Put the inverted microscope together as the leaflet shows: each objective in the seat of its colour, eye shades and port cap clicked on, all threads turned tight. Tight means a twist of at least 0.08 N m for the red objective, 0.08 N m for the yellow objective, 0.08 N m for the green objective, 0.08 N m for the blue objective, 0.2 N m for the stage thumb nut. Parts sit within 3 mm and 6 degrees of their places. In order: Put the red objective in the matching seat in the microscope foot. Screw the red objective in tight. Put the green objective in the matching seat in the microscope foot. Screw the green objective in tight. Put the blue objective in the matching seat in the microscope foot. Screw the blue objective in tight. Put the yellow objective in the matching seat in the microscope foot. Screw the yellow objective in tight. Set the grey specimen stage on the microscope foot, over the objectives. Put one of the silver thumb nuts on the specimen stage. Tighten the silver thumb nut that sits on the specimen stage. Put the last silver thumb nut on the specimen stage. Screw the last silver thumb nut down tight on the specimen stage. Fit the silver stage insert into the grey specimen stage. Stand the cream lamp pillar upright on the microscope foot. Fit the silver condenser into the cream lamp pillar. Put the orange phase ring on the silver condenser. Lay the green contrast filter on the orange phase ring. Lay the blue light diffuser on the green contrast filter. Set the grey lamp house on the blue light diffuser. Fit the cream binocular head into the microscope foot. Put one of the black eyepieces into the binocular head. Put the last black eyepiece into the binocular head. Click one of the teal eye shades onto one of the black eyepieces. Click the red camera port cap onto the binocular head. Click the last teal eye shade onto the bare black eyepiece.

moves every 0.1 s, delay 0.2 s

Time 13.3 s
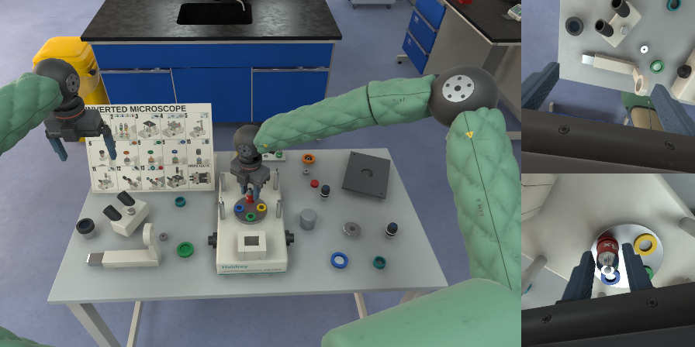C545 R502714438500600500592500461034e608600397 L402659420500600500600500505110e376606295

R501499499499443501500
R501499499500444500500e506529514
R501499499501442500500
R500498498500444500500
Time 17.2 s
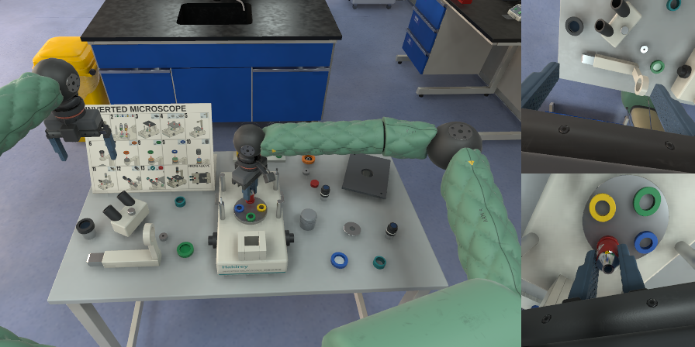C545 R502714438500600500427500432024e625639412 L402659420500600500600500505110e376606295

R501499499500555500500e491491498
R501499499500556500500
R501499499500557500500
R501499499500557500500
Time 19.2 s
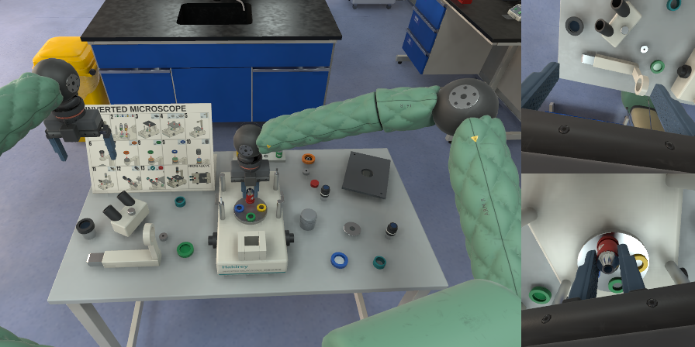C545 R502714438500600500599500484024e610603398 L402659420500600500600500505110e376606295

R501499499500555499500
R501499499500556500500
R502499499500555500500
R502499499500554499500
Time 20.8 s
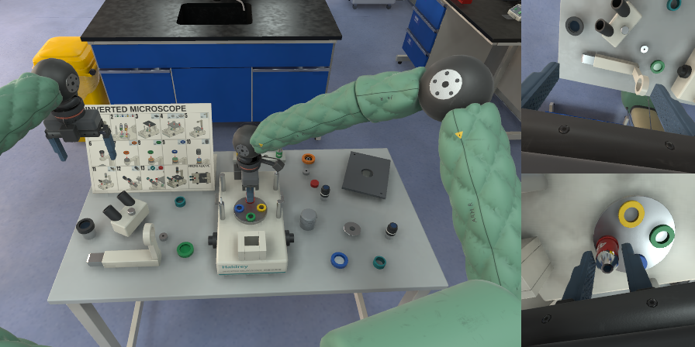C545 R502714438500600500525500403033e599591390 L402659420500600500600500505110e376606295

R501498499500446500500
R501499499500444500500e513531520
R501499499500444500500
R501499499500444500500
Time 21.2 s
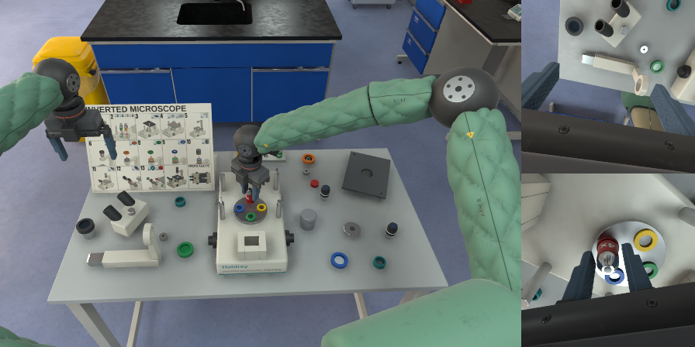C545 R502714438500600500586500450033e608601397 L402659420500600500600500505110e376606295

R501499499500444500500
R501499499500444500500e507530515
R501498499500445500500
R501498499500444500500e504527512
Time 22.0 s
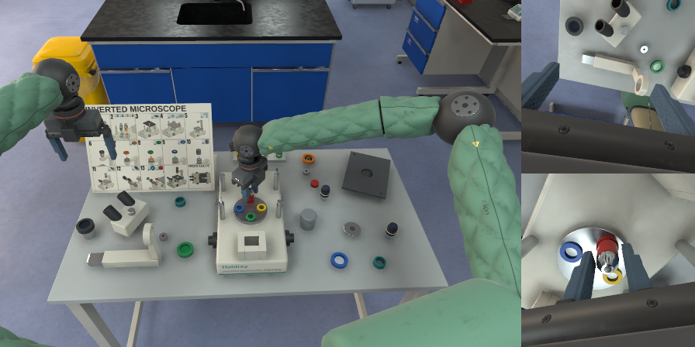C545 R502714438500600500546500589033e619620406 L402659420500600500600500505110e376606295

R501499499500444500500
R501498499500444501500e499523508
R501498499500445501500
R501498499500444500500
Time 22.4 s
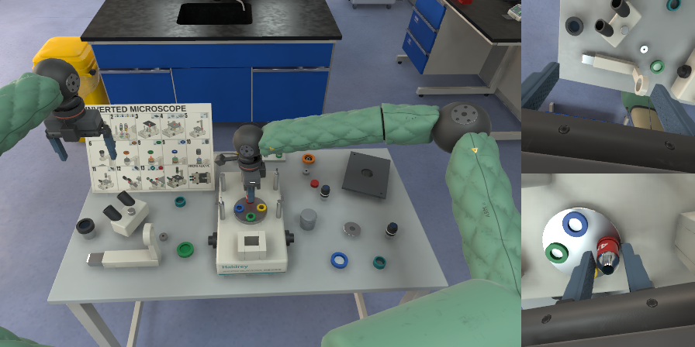C545 R502714438500600500467500594033e622628409 L402659420500600500600500505110e376606295

R501499498500444500500e497521506
R501499499500445500500
R501499499500444500500
R501499499500445500500e497517504
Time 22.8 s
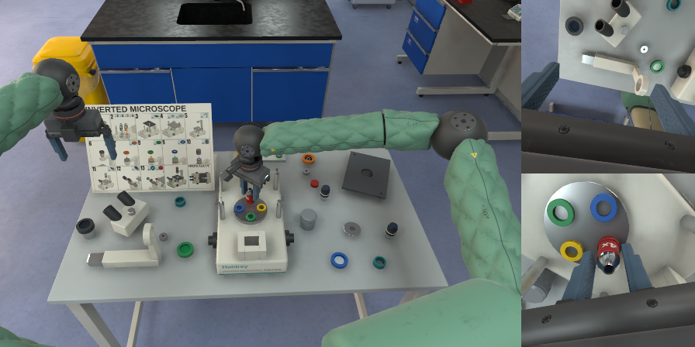C545 R502714438500600500409500541033e624634411 L402659420500600500600500505110e376606295

R501498499500444500500
R501499499500444500500
R501499499500445500500e495517504
R501498499500446500500
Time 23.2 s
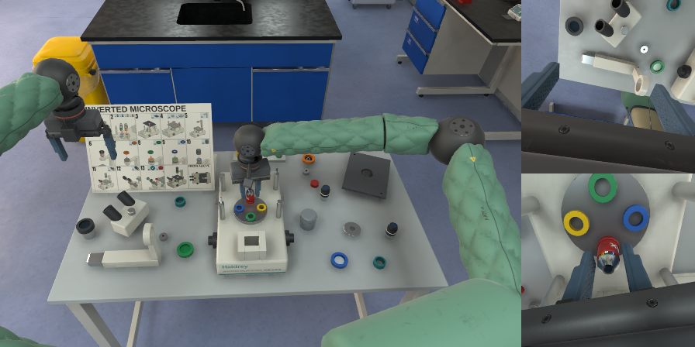C545 R502714438500600500407500463033e625640412 L402659420500600500600500505110e376606295

R501498499500456500500
R501499499500467500484
R501499499500483500500
R501498499500493500500
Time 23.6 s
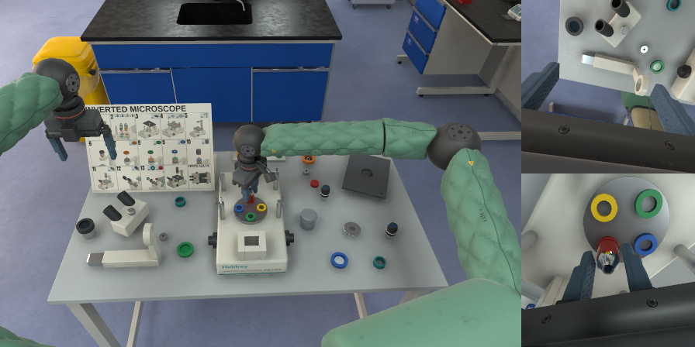C545 R502714438500600500457500410033e625644413 L402659420500600500600500505110e376606295

R501498499
hold
hold
R501498499500501500504
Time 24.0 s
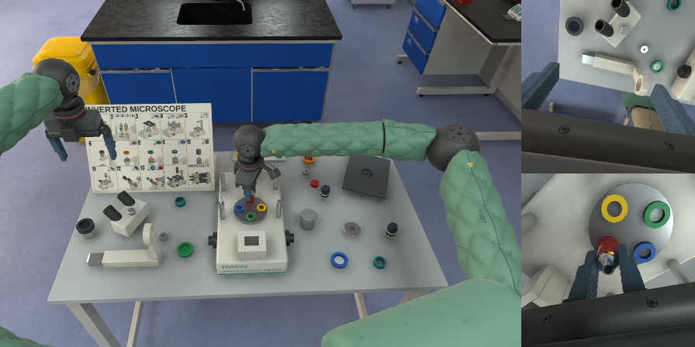C545 R502714438500600500463500407024e625644413 L402659420500600500600500505110e376606295

R501498499500503500500
R501498499501513500500e493499500
R501498499501526500500
R501498499500539500500
R501498499500549500500e492493499
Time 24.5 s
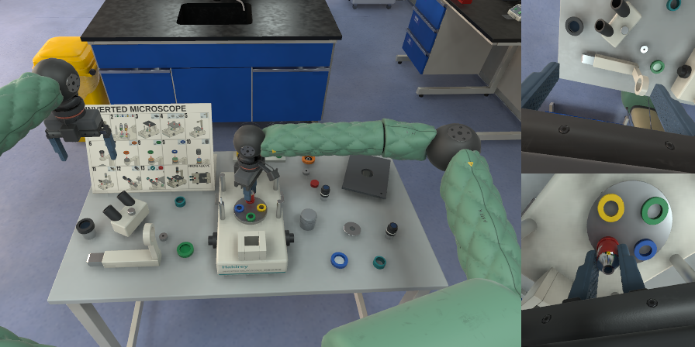C545 R502714438500600500447500415024e625643413 L402659420500600500600500505110e376606295

R501498499501554500500
R501498499501555500500
R501498499500553500500e490494499
R501498499500554500500
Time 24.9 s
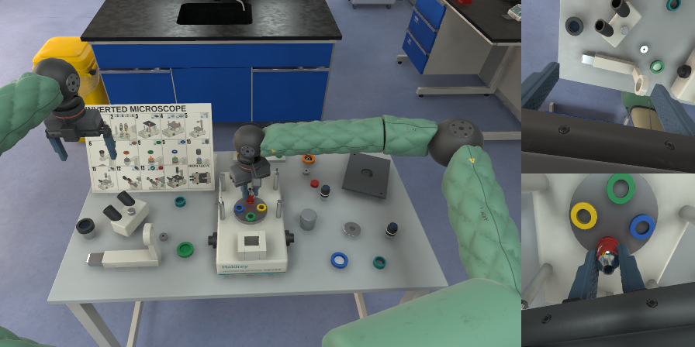C545 R502714438500600500403500474024e624638412 L402659420500600500600500505110e376606295

R501498499500555500500
R501498499500554500500e489491498
R501498499501554500500
R501498499501554500500
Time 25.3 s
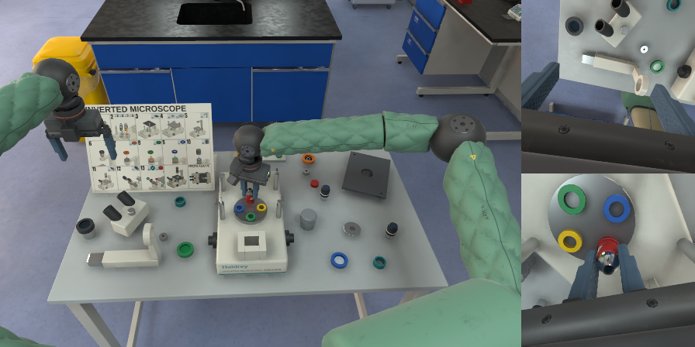C545 R502714438500600500419500558024e623633410 L402659420500600500600500505110e376606295

R501498499500554500500e489490497
R501498499500554500500
R501498499500555500500
R501498499500554500500e488488496
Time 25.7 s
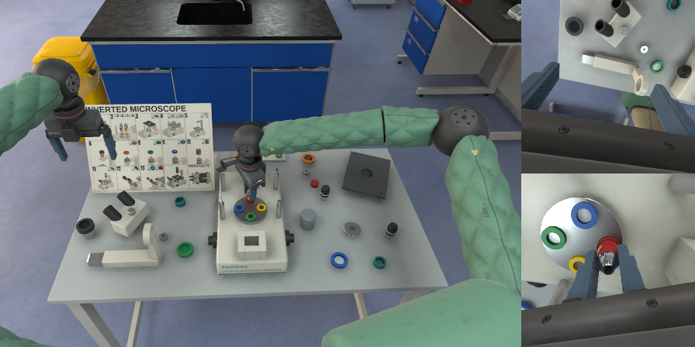C545 R502714438500600500474500597024e621626408 L402659420500600500600500505110e376606295

R501498499500554500500
R501498499501553500500
R501498499501554500500e485486494
R501498499500554500500
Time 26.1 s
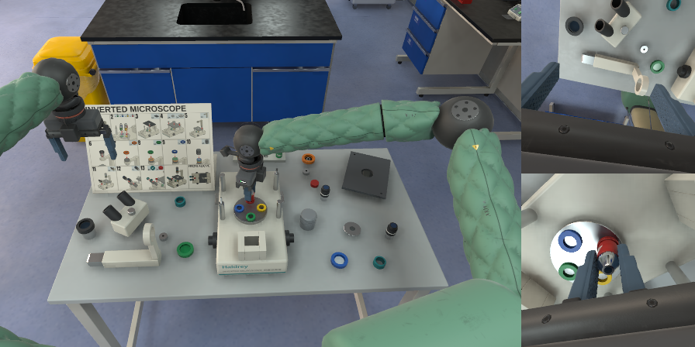C545 R502714438500600500550500587024e618619406 L402659420500600500600500505110e376606295

R501498499500555500500
R501498499500554500500e482485493
R501498499500555500500
R501498499500555500500
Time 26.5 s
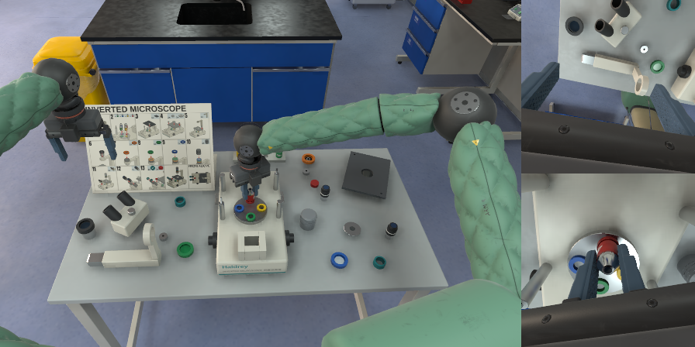C545 R502714438500600500596500526024e614611402 L402659420500600500600500505110e376606295

R501498499500555500500e478484490
R501498499500553500500
R501498499500554500500
R501498499500555500500
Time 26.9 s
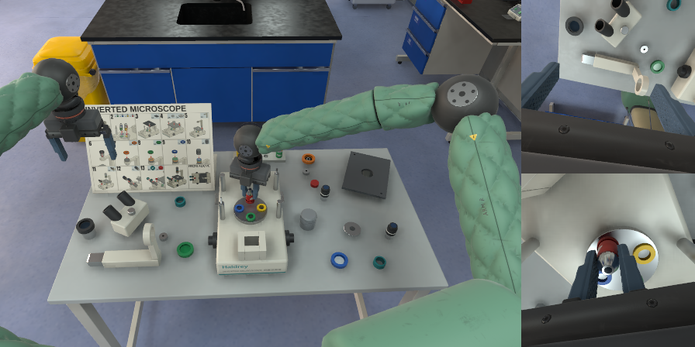C545 R502715438499600500581500442024e608601397 L402659420500600500600500505110e376606295

R501498499500554500500
R501498499500552500500
R501498499500544499500
R501498499500532499510
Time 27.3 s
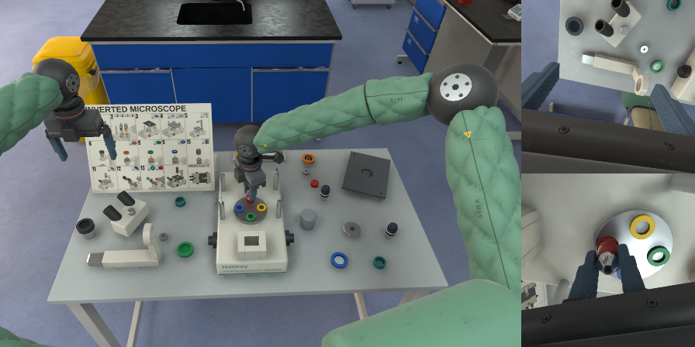C545 R502715438499600500526500404024e600592390 L402659420500600500600500505110e376606295

R501498499500517500509
hold
hold
R501498499500498500500
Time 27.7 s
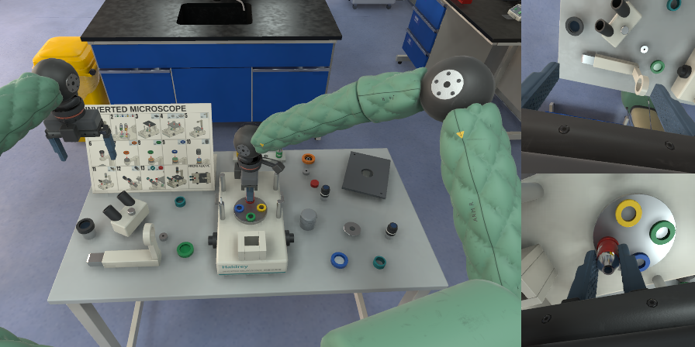C545 R502715438499600500497500400033e596588387 L402659420500600500600500505110e376606295

R501498499500488500500
R501498499501475500500
R502499500501462500500
R502499499500453500500
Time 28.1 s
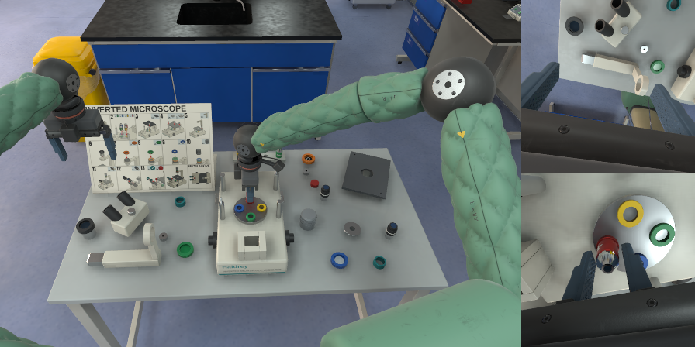C545 R501714438500600500514500401033e598590389 L402659420500600500600500505110e376606295

R502499499500449500500
R501499499500448500500e511528519
R501499499500448500500
R500498499500448500500
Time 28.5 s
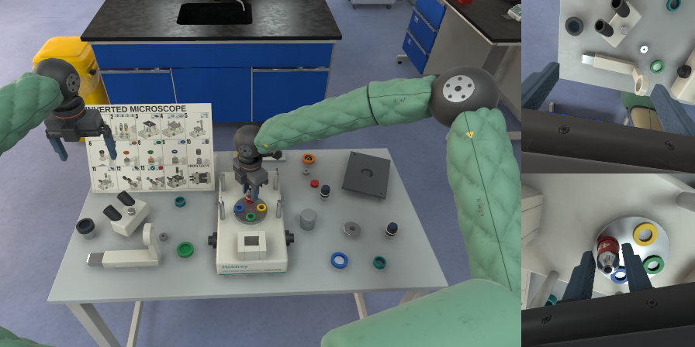C545 R502714438500600500576500435033e606599396 L402659420500600500600500505110e376606295

R501498499500449500500
R501498499501449500500
R501499499501458500500
R501499499500470500484
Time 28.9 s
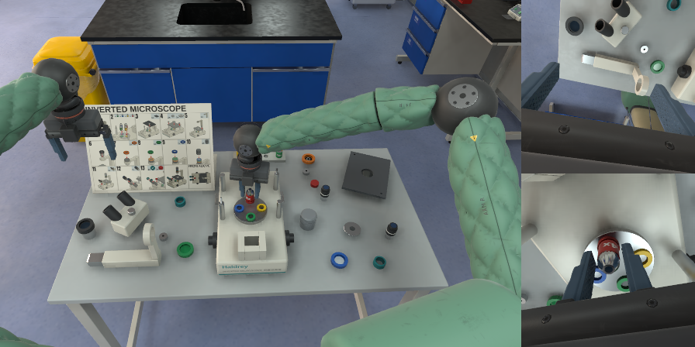C545 R502714438500600500600500505033e613608401 L402659420500600500600500505110e376606295

R501499499500483500500
hold
hold
hold
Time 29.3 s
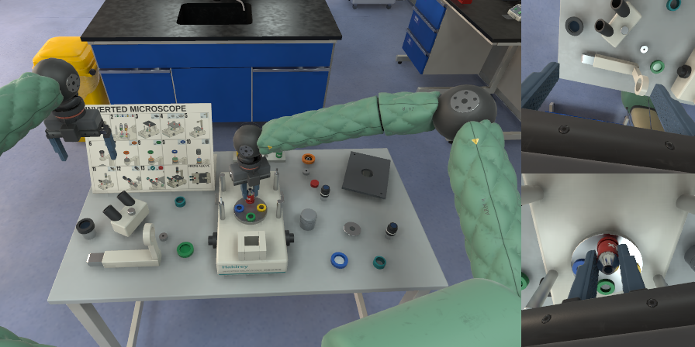C545 R502714438500600500595500533024e615612403 L402659420500600500600500505110e376606295

hold
R501499498500512500504
R501499498500524500500e487495497
R501499498500536500500
R501499498500544500500
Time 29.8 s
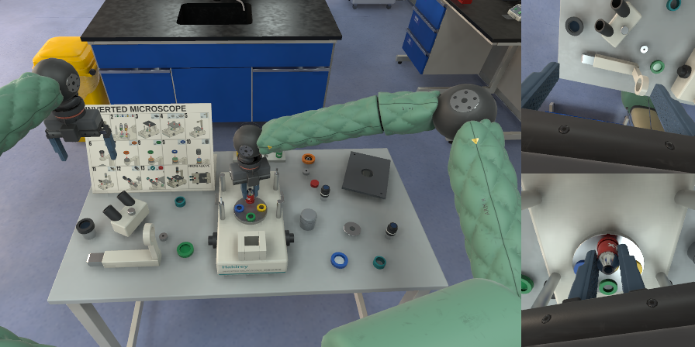C545 R502714438500600500599500517024e614610402 L402659420500600500600500505110e376606295

R501499498500548500500
R501499498500550500500e479485490
R501499498500549500500
R501498499500547500500
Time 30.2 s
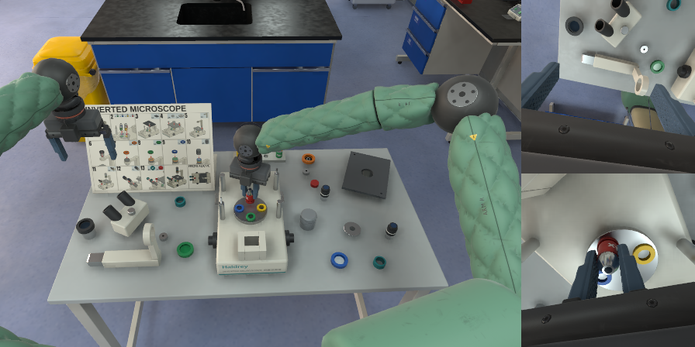C545 R502714438500600500583500445024e608602398 L402659420500600500600500505110e376606295

R501498500500539500500
R502498500500529500500
R501498499500516500500
R501498499
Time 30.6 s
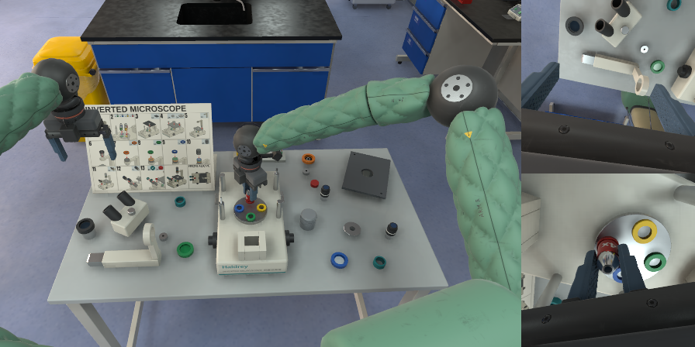C545 R502715438500600500549500413024e603595393 L402659420500600500600500505110e376606295

R501498499501502500500
hold
hold
hold
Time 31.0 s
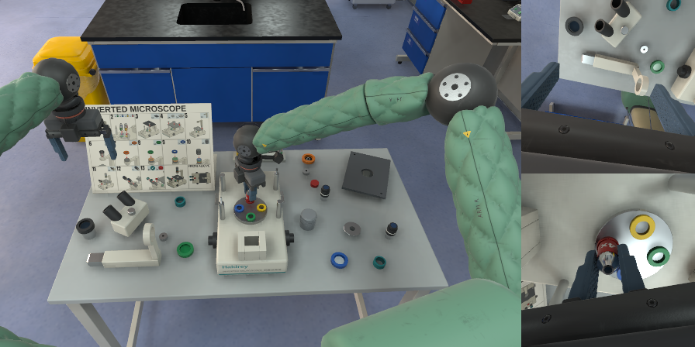C545 R502715438500600500544500410024e602594392 L402659420500600500600500505110e376606295

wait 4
R501497499500500501512
hold
hold
hold
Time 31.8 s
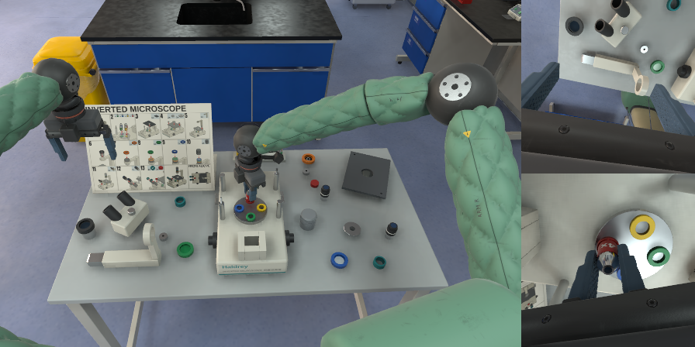C545 R502715438500600500545500410030e602594392 L402659420500600500600500505110e376606295

R501493498
R501483498
R502474501
R503470504500499500500
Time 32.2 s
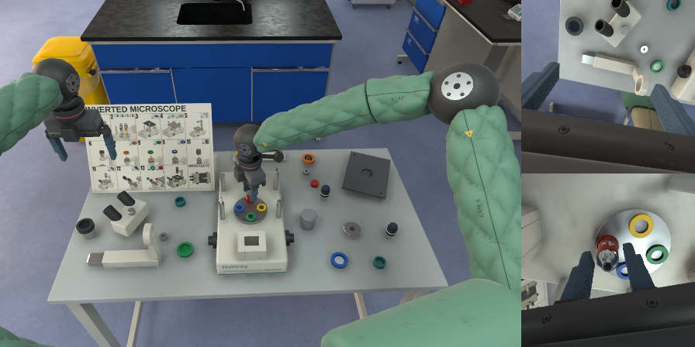C545 R502711438500600500544500410036e603592391 L402659420500600500600500505110e376606295

R507472515500495500500
R512480531500490500500
R518489547500483500500
R521495556500477500500
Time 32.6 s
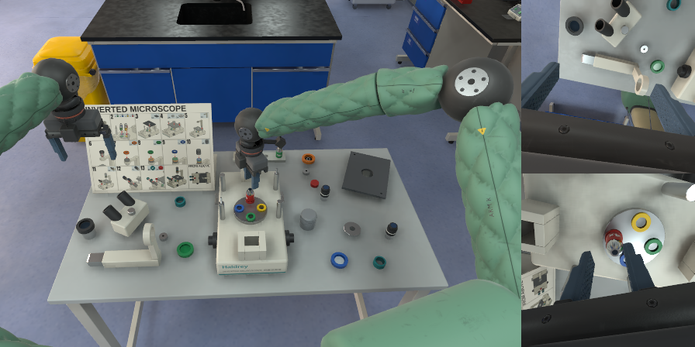C545 R504701445500600500551500414036e608592391 L402659420500600500600500505110e376606295

R523499560500473500500
R522502560501471500500e501542523
R522504560501469500503e496544522
R522506559501468500500e492546521
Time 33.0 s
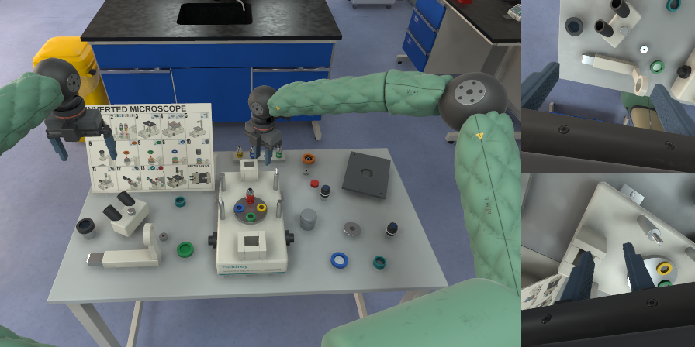C545 R514701470500600500579500439036e614606400 L402659420500600500600500505110e376606295

R522510559501469500500
R521515559501470500500
R519522554501474500500
R517528545501478500500
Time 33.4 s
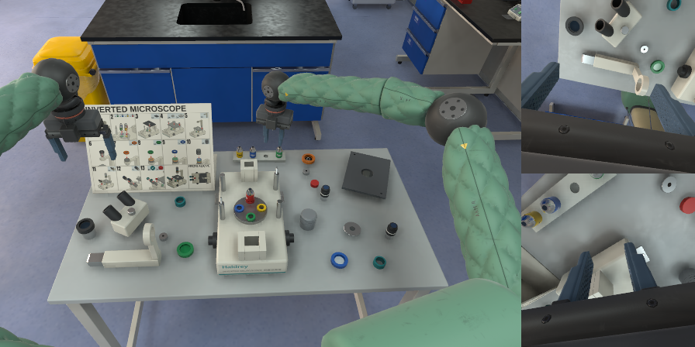C545 R523705495500600499598500479039e613623407 L402659420500600500600500505110e376606295

R512527530501485500500
R506524515501491500500
R502515505501495500500
R501506500
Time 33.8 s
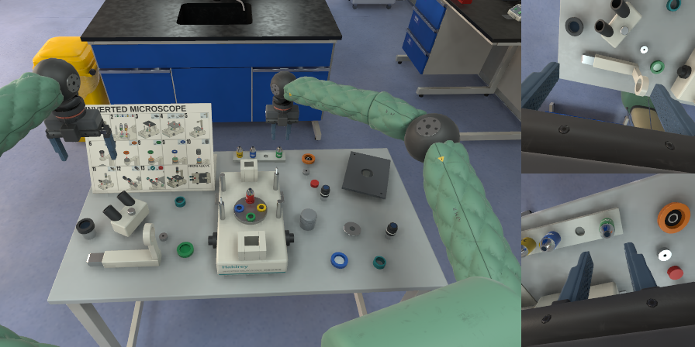C545 R529717509500600499600500502039e609637412 L402659420500600500600500505110e376606295

R501500499
hold
hold
hold
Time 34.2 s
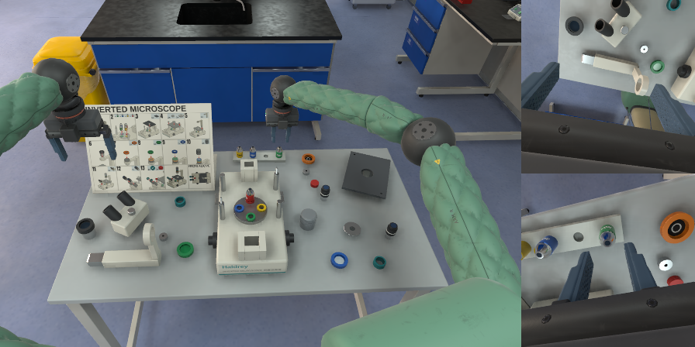C545 R529719510500600500600500504039e608639412 L402659420500600500600500505110e376606295

R501508498
R501518498
R501525498
R500525499
R501523499
